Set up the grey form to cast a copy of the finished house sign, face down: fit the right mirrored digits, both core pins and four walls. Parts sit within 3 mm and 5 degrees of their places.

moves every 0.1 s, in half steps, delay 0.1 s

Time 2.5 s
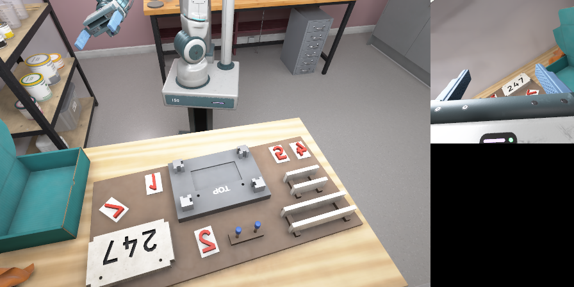C549 R418570405502507400410543501110e486524498

hold
B502500505
B508500519
B515501538
B521501555
R503500497 B525501564
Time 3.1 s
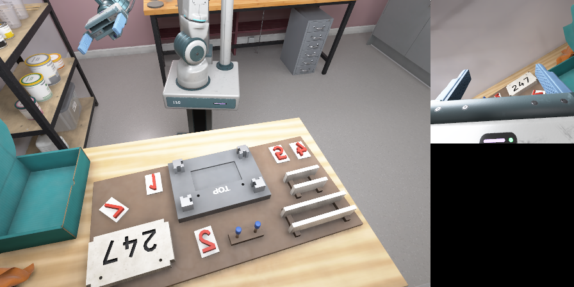C549 R425570398509507401410543495110e486524496

B526502565
B524501561
B520501549
B513501531
R499500502
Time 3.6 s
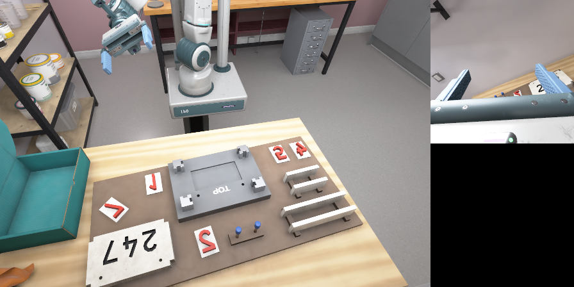C549 R450570377530507405413543476110e489524486

R497500503
hold
hold
hold
hold
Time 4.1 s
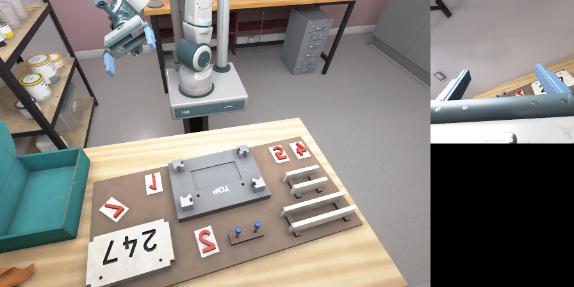C549 R450570377530507405413543476110e489524486

R508512488503494503500
R516528475506486505500
R522540461508478509500
R525546458511472512465
R529550457511470515500
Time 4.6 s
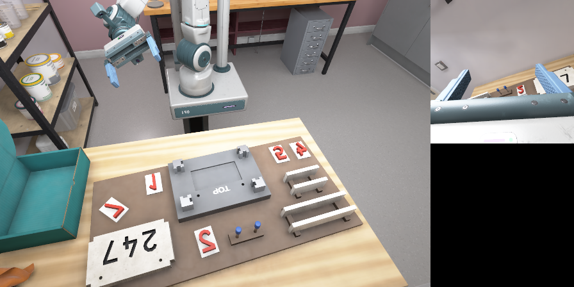C549 R454577370542514410415540466099e480523477

R530552455511468515500
R530552455510468516500
R528552455510468516500
R528550458510468516500
R528550458507468516500
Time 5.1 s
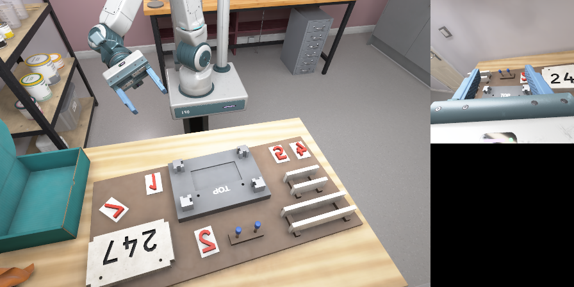C549 R462591359563529428423532445075e467524460

R526550457506468518500
R526550457506466518500
R525550458506466518500
R525550458504468517500
R525550458501468517500
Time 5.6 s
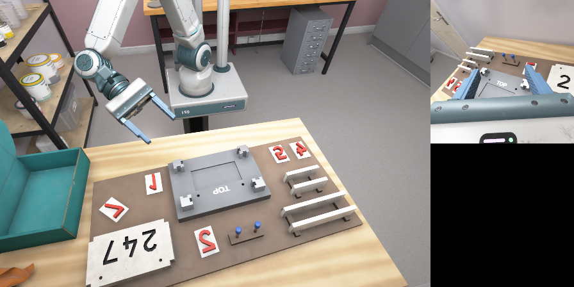C549 R469604347576543451438524425075e458530442

R524548460501468517500
R524548460501468517500
R524548460500468518500
R522548459499468517500
R522548459499468517500
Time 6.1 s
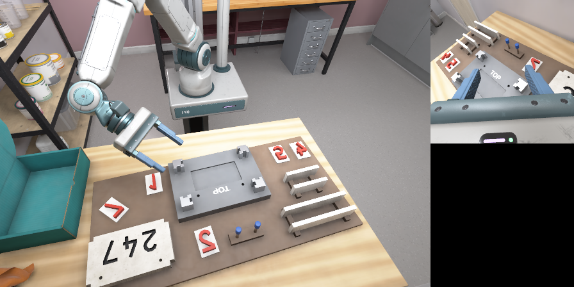C549 R475617337579556474459516410075e454541424

R521548460499468517500
R521548460496466517500
R519546459496466517500
R519546459494468516500
R519546459495468515500
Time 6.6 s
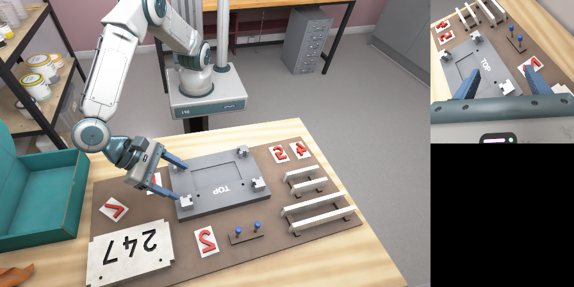C549 R480629326574567496486509401075e455554407

R519546459494468516500
R518548457493468515500
R519548459493466515500
R517552459493466515500
R517554459491468513500
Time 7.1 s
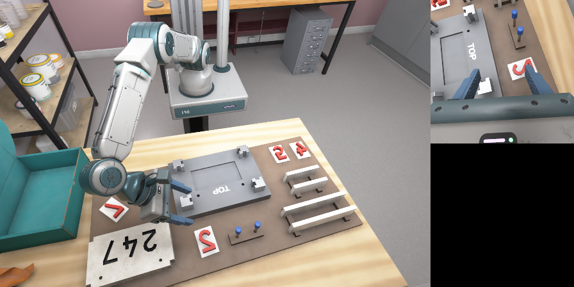C549 R485642315563577513516503401075e461573392

R514556465492472512500
R512556471492474509500
R508550481495484506500
R502538491497494503500
R500518497
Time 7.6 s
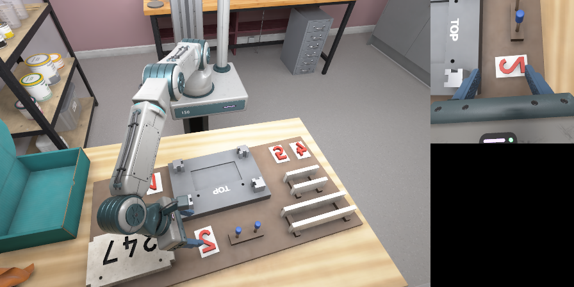C549 R488655309554582520534500406075e465591384

hold
hold
R502500501
hold
R500500500
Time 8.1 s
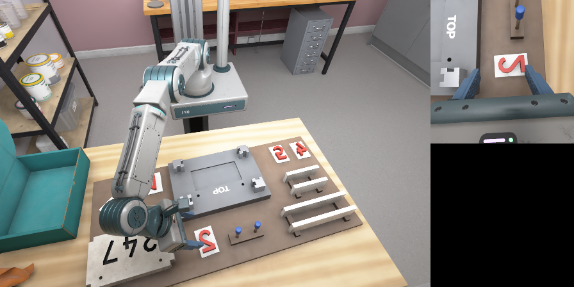C549 R488656309554582519534500406075e465592384

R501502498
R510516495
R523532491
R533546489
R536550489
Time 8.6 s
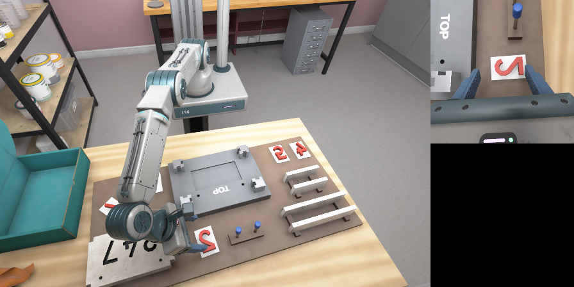C549 R491660308554582519534500406075e466595383

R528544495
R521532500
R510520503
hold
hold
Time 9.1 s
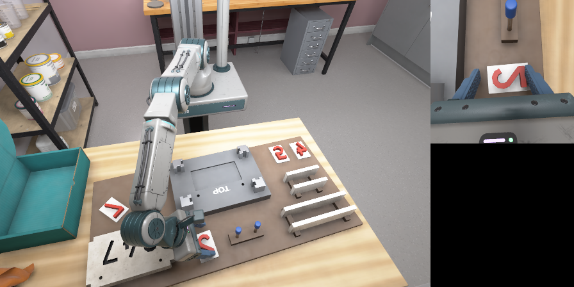C549 R496666306555582517533498406074e469599381

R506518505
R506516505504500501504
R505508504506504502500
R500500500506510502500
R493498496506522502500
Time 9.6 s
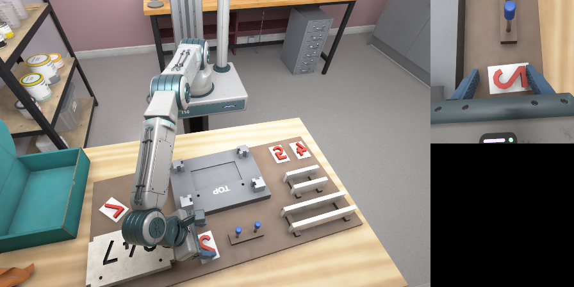C549 R496666306555582516530499405078e469597382

R488496495504532501500
R485498493503536500500
R485498490502536501500
R485498490502534501500
R488498492502530501500
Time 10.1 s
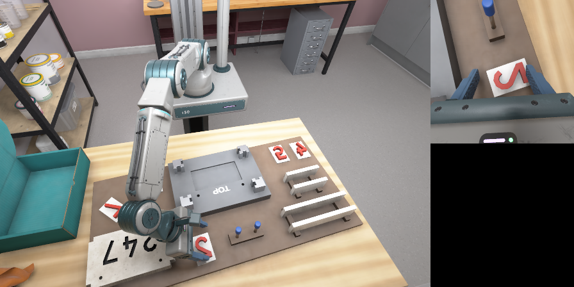C549 R494666304557582503503501400079e467588384

R491500495500522500500
R495500496500516500500
hold
R501498498
hold
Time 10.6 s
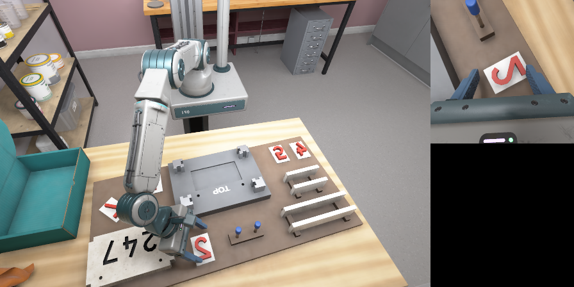C549 R492666303557582494488502401079e466582387

hold
R494498495500506500500
R489496488497512500500
R488498487497510500500
R495504490
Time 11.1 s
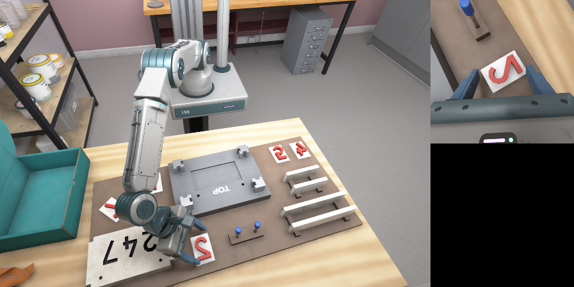C549 R490665301557582490482500402079e465582387

R504512493500502500500
R510516498
R511514499
R510512498
hold
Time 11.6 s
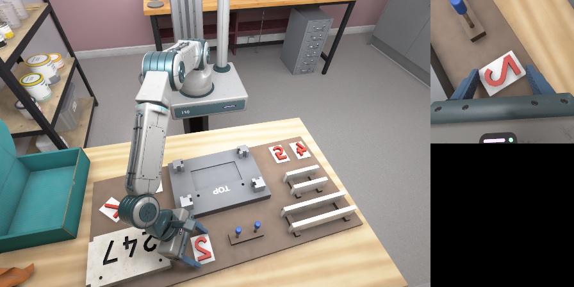C549 R492668300557582490481500402079e466583386

hold
R499500502
hold
R500500500500500500460
R500500500500500500460
R500500500500500500460
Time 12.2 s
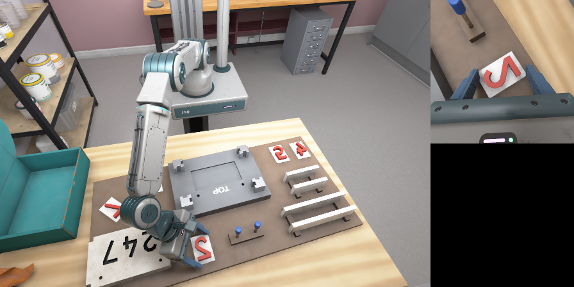C549 R492669300557582490481500402065e466584386

R500500500500500500490
R500498500500500500490
R500478500500504500490
R500456500500508500500
R500442503500518500500
R499444507500530500500
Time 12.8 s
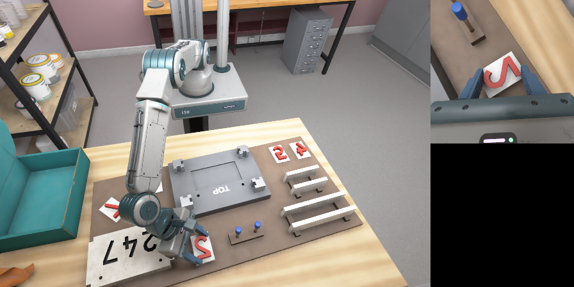C549 R492663300556582487477500403062e467578389

R501452511501536498500
R501462514501538498500
R500474516500538497500
R499478517498538499500
R500482518497536497500
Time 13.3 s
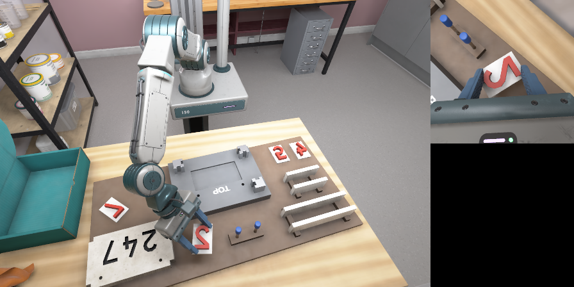C549 R492653303551581472450501413062e469564396

R501484517497536497500
R500488518498538496500
R499488520498538496500
R499490520497538497500
R497492519497536497500
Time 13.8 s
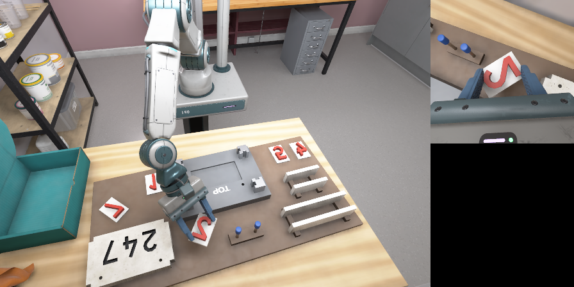C549 R492649308539579452422502438062e472550408

R499492517497536497500
R497494519497538497500
R499494520496538499500
R497494521496538499500
R496496520496538499500
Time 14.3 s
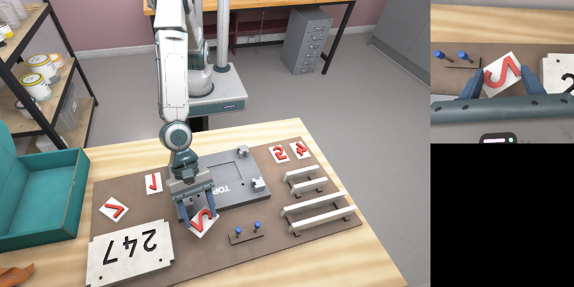C549 R491647313522576439405502467062e473544415

R495500522497538497500e427500511
R493498523498536499500e438504508
R495496522497536500500e474500506
R499496523497538500500e506494505
R497498521498538499500
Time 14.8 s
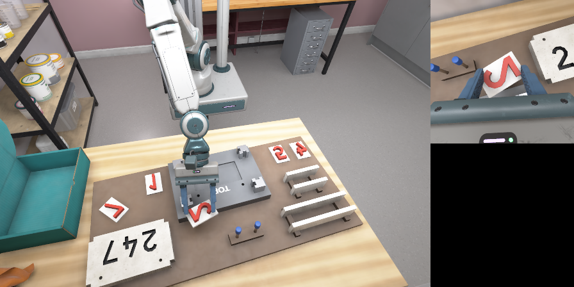C549 R490647319501574433400502501062e463543417

R495500525500538500500
R495500525500538500500
R496500526500538500500
R495500525501538498500
R495500525503538500500
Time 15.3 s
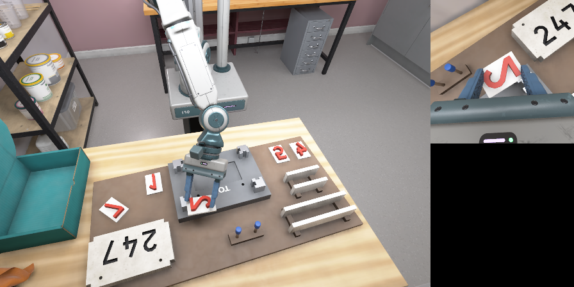C549 R489647324481574436405503531062e468542417

R496500526504538498500
R498500527503538497500
R498500527503538497500
R498500527504538498500
R498502527505538497500
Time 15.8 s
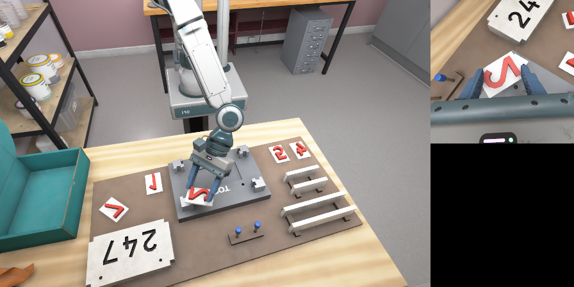C549 R488647331463576447421504562062e474542416

R498502530504538495500
R498502527501536496500
R498502527501536496500
R499502528504538495500e502510488
R499502528504538495500
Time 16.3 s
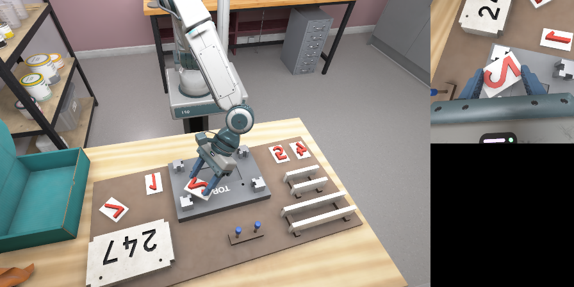C549 R488647340450579466449505586062e477544414

R499504528501538496500
R502504528501538496500
R501506530501538496500
R499508528501536496500
R499510528500536497500
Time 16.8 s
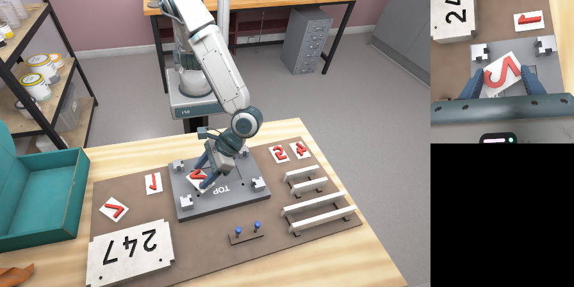C549 R488649347445582486482505598062e479546411

R502510528500538497500
R504514527500538497500
R502520523500534497500
R500526518498528499500
R501530511500518500500
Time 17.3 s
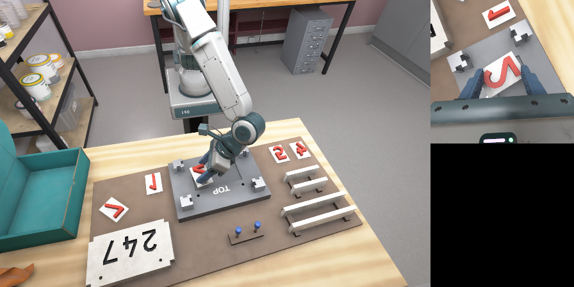C549 R488652353445583502511505599062e480549409

R500530506500510500500
R499522502
R499514502
hold
hold
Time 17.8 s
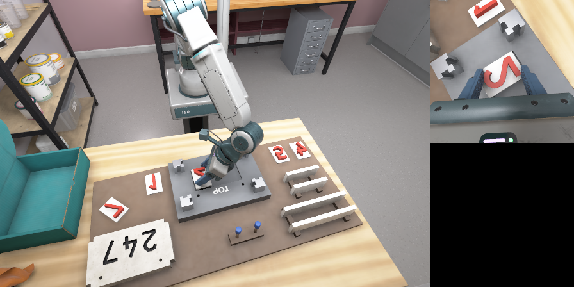C549 R488658355445583506520506598062e481552405

hold
R500502500
R499506502
R497510503500502500500
R497510503
R499508502
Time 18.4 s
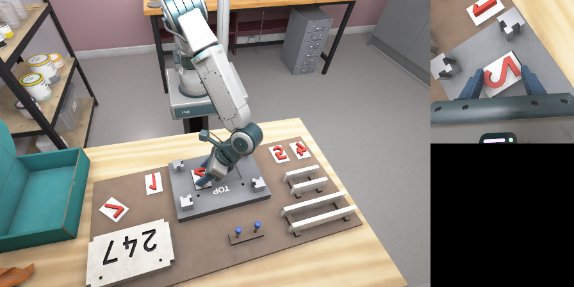C549 R488660355445583507521506598062e481553405

R500504503e493504496
R499504504504500501500
R497504500512500502500
R498506499512500502500
R500506497
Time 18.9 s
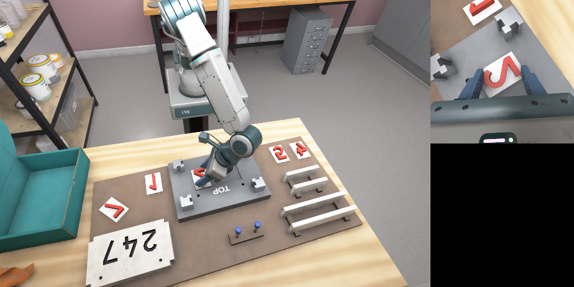C549 R488661356445583511521501598062e480556402

R498504499502500501500
hold
R500500500
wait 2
R500500500500500500510
R500500500500500500506
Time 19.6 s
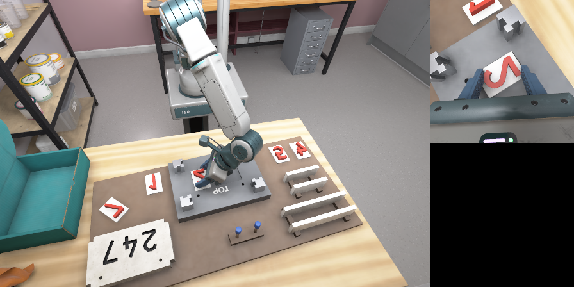C549 R488662355444582512521500598062e480556401

hold
hold
R502490501500498500500
R507472501500494500500
R516462500500488500500
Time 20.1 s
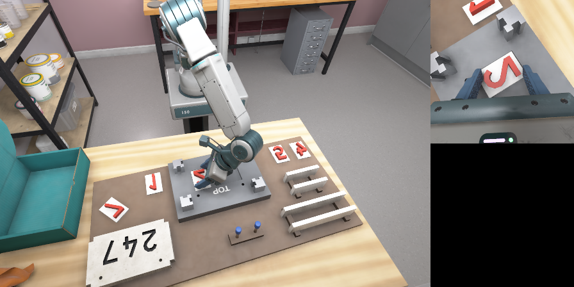C549 R488662355444582512520500598068e480556402

R521470503500476500500
R526482504500466500500
R527490505500462500500
R530494505500462500497
R530496505500462500500
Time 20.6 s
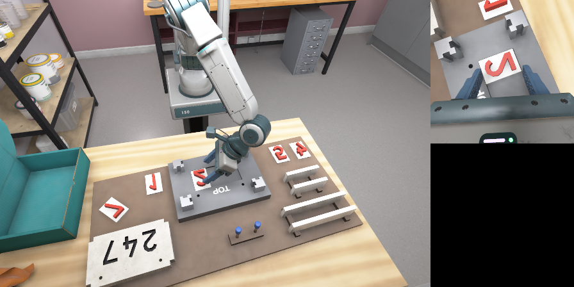C549 R494655356443582497494500600067e483549408

R530496505500460500500
R529496506500460500500
R532496506500460500500
R533498507500462500500e500486516
R532498506500462500500
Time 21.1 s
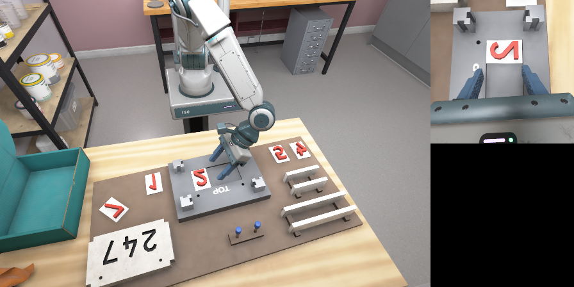C549 R501654358447582479463500593065e484546412

R529498506500462500500
R530500508500460500500
R535500509500460500500
R535500509501462498500
R533500507501462498500
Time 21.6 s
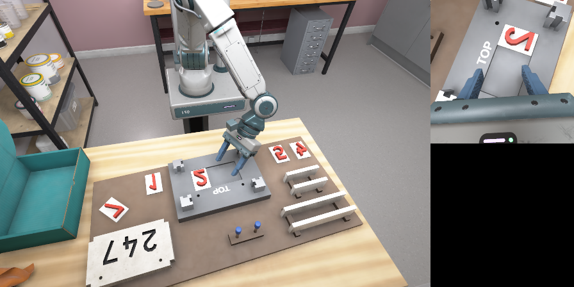C549 R511654360458582460431499572065e485542418

R530498508500460500500
R532500509500460500500
R533500510500462500500
R535500509500462500500
R535500509498460499500e491492511
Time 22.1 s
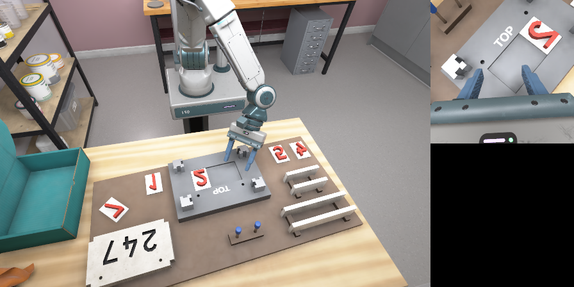C549 R518654361473582450412499547065e485539421

R533500510501460498500
R533500510501462498500
R535500511500462500500
R536500513500460500500
R534500513500460500500
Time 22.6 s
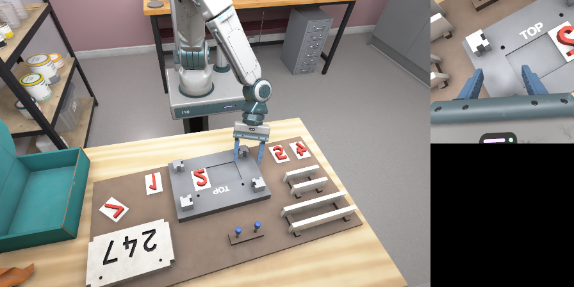C549 R528654364494582443400499510065e483537424

R532500512498462499500
R534500513500462500500
R528500511501468498500
R515498505501482498500
hold
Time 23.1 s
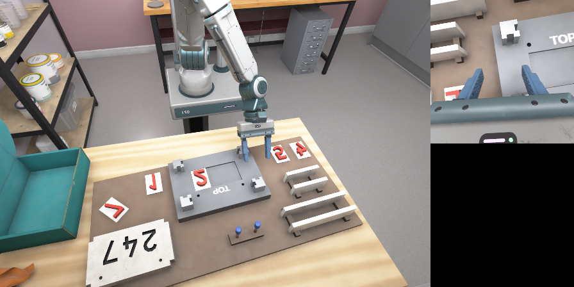C549 R536654367512582444402500478065e482536426

hold
hold
R515502505500486500500
R528502511500470500500
R534500513498462499500
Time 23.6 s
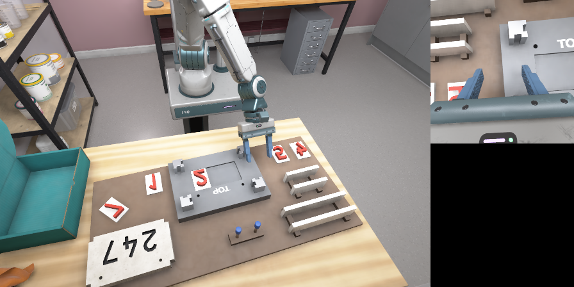C549 R539654368518582446405500468065e481536426

R532498514498460499500
R534500516500460500500
R532500514500460500500
R532500514500462500500
R532500514500462500500
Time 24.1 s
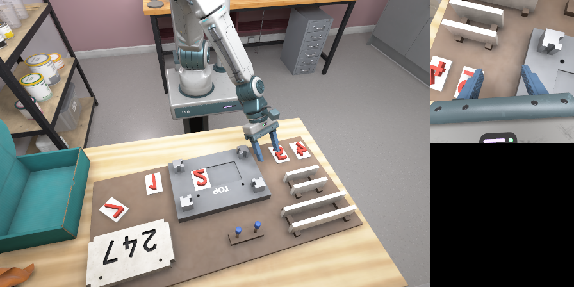C549 R548654372536582455422500437065e479537424

R534500516500460500500
R534500516501460498500
R531500516501460498500
R531500516500462500500
R531498516500462500500
